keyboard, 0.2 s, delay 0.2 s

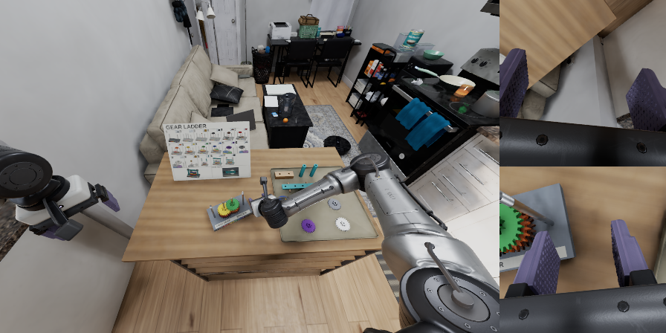R 35 646 351, -27 70 66, 92 0 38, 50. L -378 375 161, 0 100 0, -77 0 -64, 94. Base. Head -40 50. Camera 751, 0 77 64, 100 0 0

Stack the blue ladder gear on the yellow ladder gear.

R> d40 f13 w13 q1
